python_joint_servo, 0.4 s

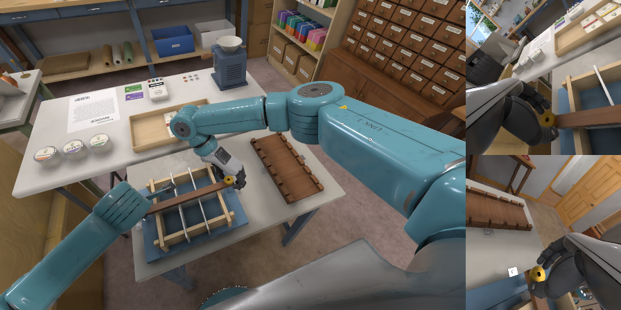R joints 80 11 -99 69 92 -107 -158, 432 -131 100, 0 0 -100, -78 -62 0, 34, tips 15 22 124, 23 71 125, 7 72 125. L joints 36 24 -58 116 0 -108 85, 435 136 99, 1 -1 -100, -86 -50 0, 35, tips 15 -22 124, 23 -72 126, 7 -71 125. Torso joints 323. Base. Camera 133 -27 622, 58 -22 -79, -36 -93 0
right.servo_j([1.396, 0.198, -1.723, 1.201, 1.613, -1.874, -2.756])
right.gripper.move(0.034)
right.move_thumb(0.015, 0.022, 0.124)
right.move_index(0.023, 0.071, 0.125)
right.move_middle(0.007, 0.072, 0.125)
left.servo_j([0.621, 0.417, -1.014, 2.021, -0.001, -1.886, 1.478])
left.gripper.move(0.035)
left.move_thumb(0.015, -0.022, 0.124)
left.move_index(0.023, -0.072, 0.126)
left.move_middle(0.007, -0.071, 0.125)
torso.move(0.323)
base.move(0.000, 0.000, 0.000)

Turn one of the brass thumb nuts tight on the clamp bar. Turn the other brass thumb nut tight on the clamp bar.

right.servo_j([1.396, 0.198, -1.724, 1.202, 1.610, -1.875, -2.753])
right.gripper.move(0.027)
right.move_thumb(0.015, 0.027, 0.124)
right.move_index(0.023, 0.067, 0.125)
right.move_middle(0.007, 0.067, 0.125)
left.servo_j([0.625, 0.413, -1.018, 2.015, -0.002, -1.891, 1.474])
left.gripper.move(0.031)
left.move_thumb(0.015, -0.022, 0.125)
left.move_index(0.023, -0.066, 0.125)
left.move_middle(0.007, -0.067, 0.125)
